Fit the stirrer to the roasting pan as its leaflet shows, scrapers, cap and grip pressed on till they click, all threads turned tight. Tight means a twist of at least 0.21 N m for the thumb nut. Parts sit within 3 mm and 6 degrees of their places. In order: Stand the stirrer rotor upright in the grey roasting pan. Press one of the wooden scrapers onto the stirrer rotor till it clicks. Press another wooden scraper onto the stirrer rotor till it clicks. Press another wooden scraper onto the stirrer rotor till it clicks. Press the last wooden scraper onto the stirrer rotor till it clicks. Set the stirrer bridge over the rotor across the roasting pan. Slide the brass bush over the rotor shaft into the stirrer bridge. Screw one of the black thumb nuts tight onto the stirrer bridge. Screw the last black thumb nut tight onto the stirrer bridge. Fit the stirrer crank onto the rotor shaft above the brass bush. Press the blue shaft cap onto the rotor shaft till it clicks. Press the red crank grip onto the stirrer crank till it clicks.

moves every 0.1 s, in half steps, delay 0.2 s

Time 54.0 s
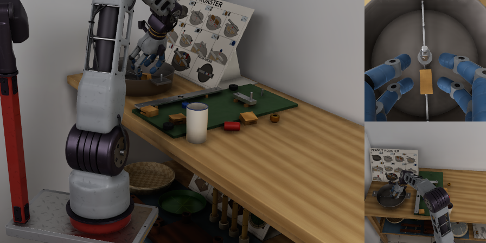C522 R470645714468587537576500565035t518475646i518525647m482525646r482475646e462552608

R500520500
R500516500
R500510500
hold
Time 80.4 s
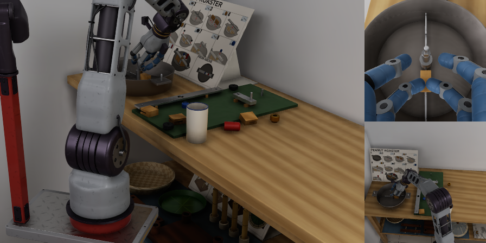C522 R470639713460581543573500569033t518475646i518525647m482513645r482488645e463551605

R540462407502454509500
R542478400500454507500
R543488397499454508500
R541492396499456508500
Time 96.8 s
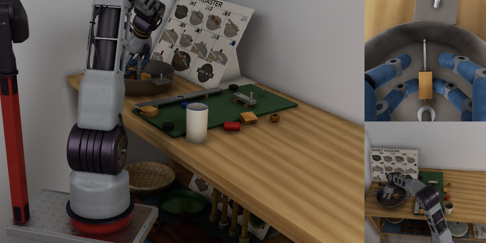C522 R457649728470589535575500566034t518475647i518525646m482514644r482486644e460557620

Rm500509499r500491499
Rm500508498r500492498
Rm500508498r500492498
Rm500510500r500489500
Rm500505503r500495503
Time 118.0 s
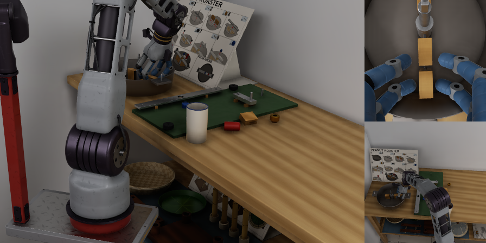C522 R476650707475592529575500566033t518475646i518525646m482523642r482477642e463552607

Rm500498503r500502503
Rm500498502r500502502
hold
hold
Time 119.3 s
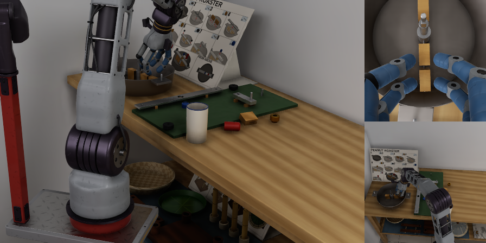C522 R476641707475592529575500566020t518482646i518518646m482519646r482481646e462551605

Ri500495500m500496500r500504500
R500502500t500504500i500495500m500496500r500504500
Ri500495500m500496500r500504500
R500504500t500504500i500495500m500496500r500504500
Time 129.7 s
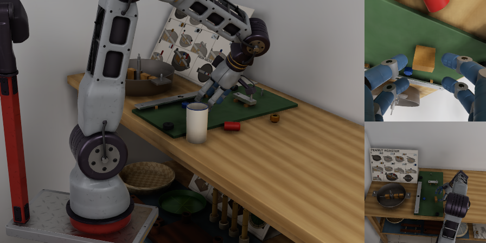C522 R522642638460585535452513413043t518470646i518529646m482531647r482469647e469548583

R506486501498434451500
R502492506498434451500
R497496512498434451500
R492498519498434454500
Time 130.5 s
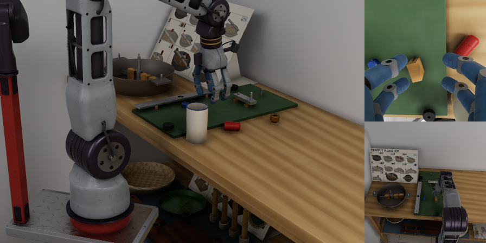C522 R522639642510598514560505420044t518470646i518530646m482531647r482469647e448547574

R486506518500486490500
hold
R500500500
hold
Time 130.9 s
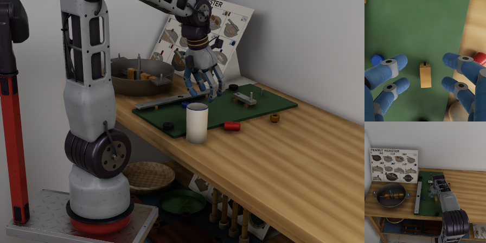C522 R520640646517597515571499429044t518470646i518530646m482531647r482469647e447547572

R500502500t500501500i500499500m500498500r500502500
R499512498501496502500t500505500i500495500m500495500r500505500
R499524498500492503500m500495500r500505500
R499530498500494503500t500501500i500499500m500498500r500502500
R500530500t500508498i500489497m500488497r500513497
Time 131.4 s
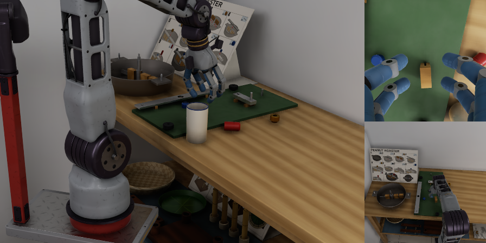C522 R519642646516597516572500431039t518473646i518528646m482528647r482472647e448547573

R500524500t500501500i500499500m500499500r500502500
R500518500t500505499i500493498m500493498r500507498
Rt500497501i500504501m500504501r500495501
Ri500503501r500496501
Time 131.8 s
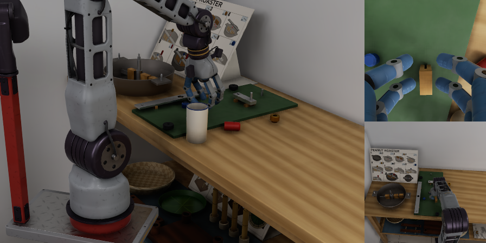C522 R519648646515598516573500432028t518478645i518522645m482521645r482480646e449547574

hold
hold
Rm500491500r500510500
R500502500m500482494r500518494
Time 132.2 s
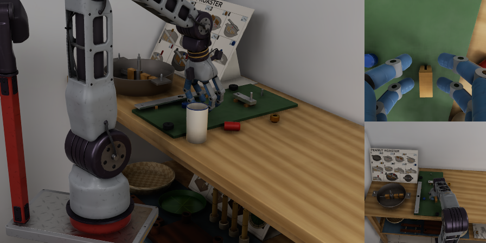C522 R519649646515598516573500432033t518475646i518525646m482524646r482475647e450547575

Rm500482494r500518494
Rm500483492r500517492
Rm500483492r500517492
hold
hold
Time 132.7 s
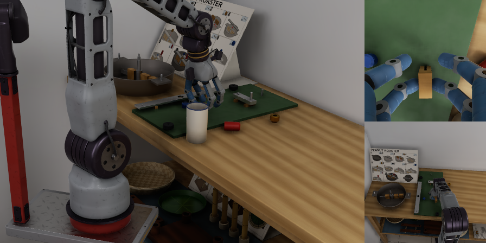C522 R519649646515598516573500432034t518475646i518525646m482514644r482486644e450547575

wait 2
R499488498
R492474496499494498500
R466448491495468496500
R436426486488438494500
R423422498484420492500
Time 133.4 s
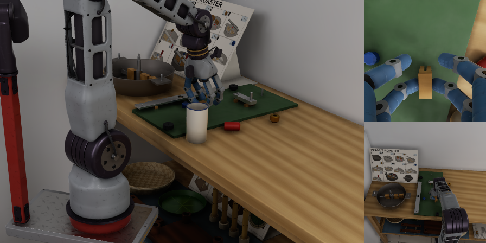C522 R518645645515598516576499436034t518475646i518525646m482514644r482486644e446547571

R425434517482412493500
R430446533481408495500
R433454544482406493500
R437462553484406495500
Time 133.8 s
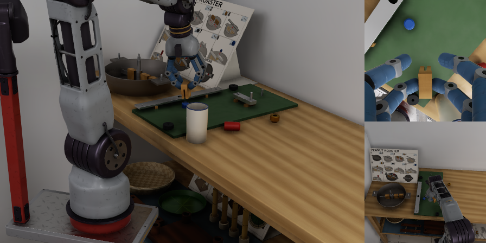C522 R504631645512598514598491483034t518475646i518525646m482514644r482486644e441548562

R440468560484408495500
R444474565485408496500
R445478570486406498500
R447484573486406498500
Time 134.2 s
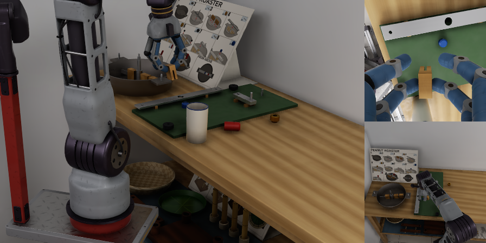C522 R488621658509599508580488559034t518475646i518525646m482514644r482486644e448547567

R450488573486408498500
R453490573486408498500
R455494577486408498500
R455498579486408501500
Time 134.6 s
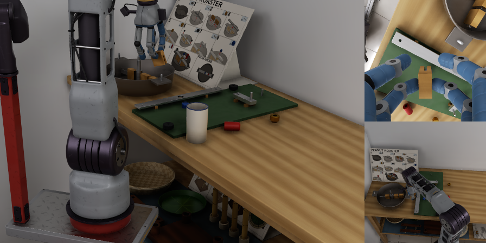C522 R478618671507600503530495595034t518475646i518525646m482514644r482486644e451547577

R458502580486408501500
R460504580486406501500
R462508582487406502500
R464514582485408504500
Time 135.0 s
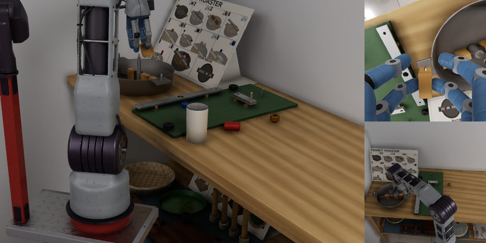C522 R467617690508600496454507588034t518475646i518525646m482514644r482486644e453549601

R466518581485408504500
R470522580485408504500
R472526579485408504500
R475536577484408505500
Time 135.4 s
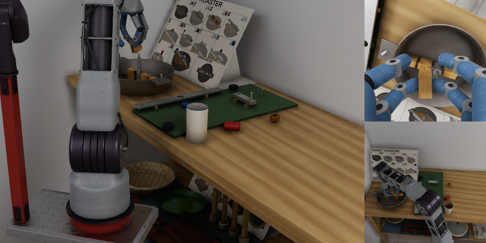C522 R460620706509599491411512544034t518475646i518525646m482514644r482486644e452554616

R482542572483410508500
R490550563485416506500
R497554552486424505500
R502550536489442506500
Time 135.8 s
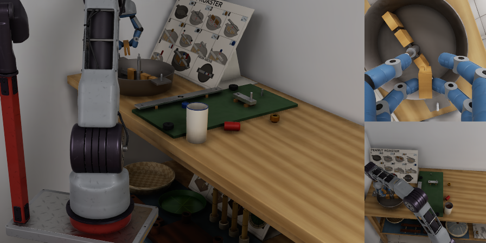C522 R455629724512598485406507468034t518475646i518525646m482514644r482486644e450568640

R506542521492460503500
R504522509497478502500
R502508503
R502500499502500499500
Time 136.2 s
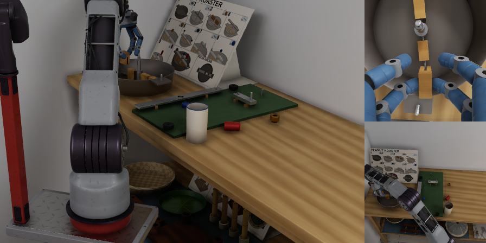C522 R455638730515597483424500435034t518475646i518525646m482514644r482486644e449573646

R500500500
hold
R500502500
R499510498501500502500
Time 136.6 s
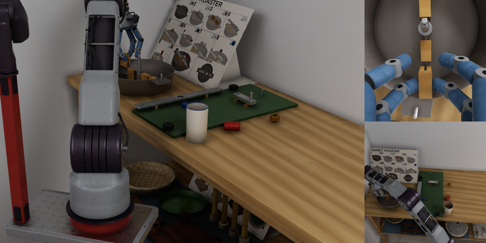C522 R455639731515597484426500433034t518475646i518525646m482514644r482486644e449573646

R498520497503498500500
R498524497
R499526498
R500526500
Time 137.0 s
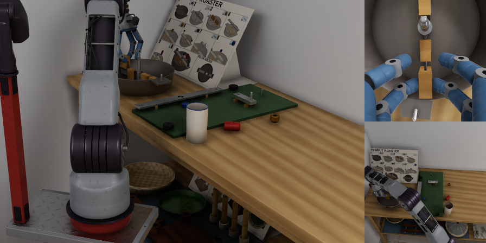C522 R455642730515598485426501432034t518475646i518525646m482514644r482486644e449572645

R500520500
R500514500
R500508500
hold
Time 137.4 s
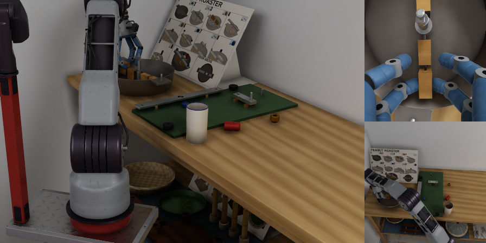C522 R455646730515598485426501432034t518475646i518525646m482514644r482486644e449572646

hold
R500500500
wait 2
R500504500496500498500
R498508501494498495500
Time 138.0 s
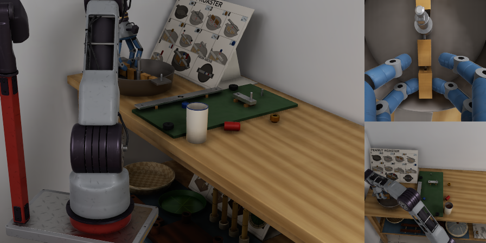C522 R455648730515598485426501432034t518475646i518525646m482514644r482486644e449572646

R500508503
R498504501
R502506499
hold
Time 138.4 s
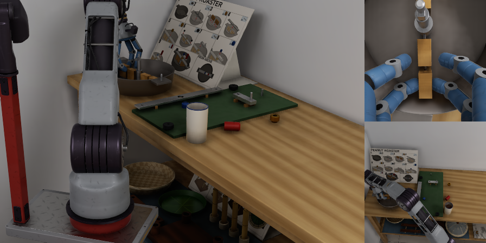C522 R455649730518597482427501432034t518475646i518525646m482514644r482486644e448574648

R502504499
R500506500
hold
hold
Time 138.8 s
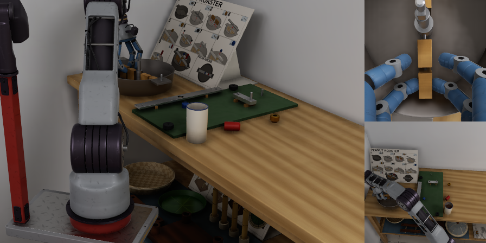C522 R455650730518597482427501432034t518475646i518525646m482514644r482486644e448574648

hold
R501500502500504500500
R504500505500510500500
R508502507500514500500
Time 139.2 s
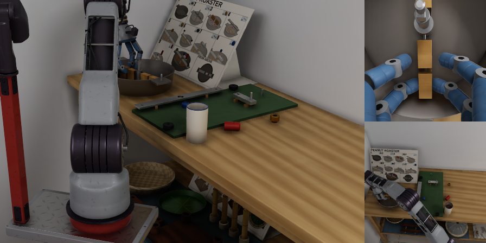C522 R455650730518597482427501432034t518475646i518525646m482514644r482486644e448574648

R508502507500518500500
R506500505500516500500
R505500504500512500500
hold
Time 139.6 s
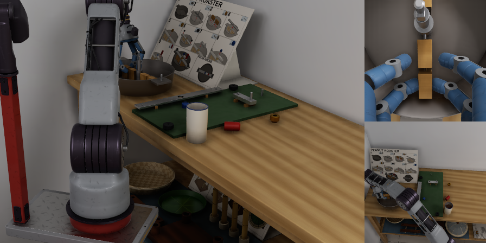C522 R456650731516597480420501441034t518475646i518525646m482514644r482486644e449576649

hold
hold
Rm500510499r500491499
Rm500508498r500492498
Rm500508498r500492498
